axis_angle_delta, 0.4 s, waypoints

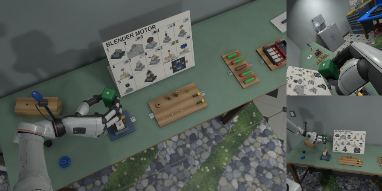R 672 -29 1071, 74 -53 -42, -58 -81 0, 35, tips 20 41 175, 34 97 179, 9 98 179, -14 61 79, -31 59 72. Base. Camera 302 -98 1928, 39 -7 -92, -17 -99 0

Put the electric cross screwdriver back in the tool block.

position: -0.1 -0.1 0.0; rotation: -0.05 0.22 0.97 1.4; gripper: 2.0; thumb: 0.6 3.9 -1.4; index: -0.4 -2.6 -0.8; middle: -0.2 -2.4 -1.0; ring: 0.0 0.0 0.0; little: 0.1 0.0 0.0
base: 0.0 0.0 0.0
